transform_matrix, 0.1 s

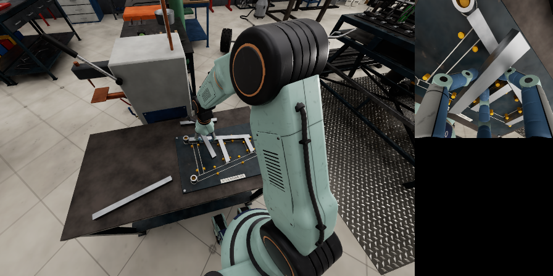R 447 100 891, 1 -1 -100, 27 -96 1, 33, tips 0 -19 147, 21 19 147, -23 14 147. Base. Camera 42 192 1510, 54 -14 -83, -25 -97 0
matrix: 0.963 0.271 0.006 0.447 0.271 -0.963 -0.009 0.100 0.003 0.011 -1.000 0.891; gripper: 0.033; thumb: 0.000 -0.019 0.147; index: 0.021 0.019 0.147; middle: -0.023 0.014 0.147
base: 0.000 0.000 0.000

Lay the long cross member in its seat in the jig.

matrix: 0.998 0.062 0.003 0.413 0.062 -0.998 -0.001 0.140 0.003 0.002 -1.000 0.883; gripper: 0.019; thumb: 0.000 -0.002 0.138; index: 0.021 0.012 0.147; middle: -0.019 0.003 0.143
